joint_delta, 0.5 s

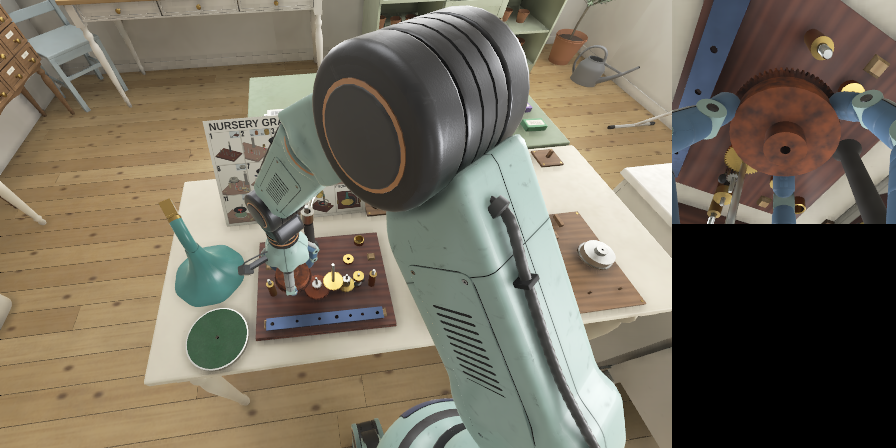R joints -32 33 111 -6 32 40, 385 251 113, 0 0 -100, 100 -3 0, 69, tips 0 -42 146, 37 22 147, -36 21 146. Torso joints 304. Base. Head -8 54. Camera 43 200 759, 58 -8 -81, -14 -99 0

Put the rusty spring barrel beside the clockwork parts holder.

R575356564523578473485t500521494i473484490m526485491 E499500
